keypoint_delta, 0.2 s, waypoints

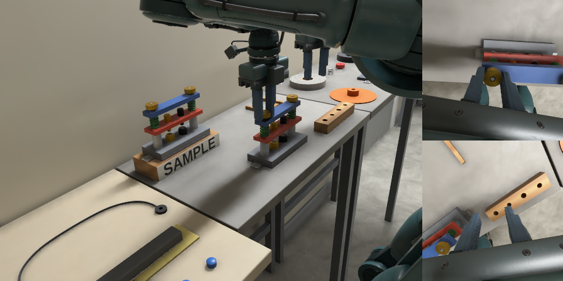R 264 306 975, 0 100 0, 90 0 43, 39. L 98 327 774, 0 100 0, 78 0 62, 26. Base. Camera 456, -3 45 89, 100 7 0

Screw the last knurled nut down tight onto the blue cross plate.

R500500500 L500500500484500474516500526 B500500500
